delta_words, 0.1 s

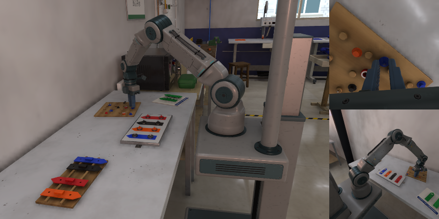R -199 468 1308, 0 100 0, 65 0 -76, 14. Base. Camera 499, -1 36 93, 100 3 0

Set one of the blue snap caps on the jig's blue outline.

R down 5 tipaway 0
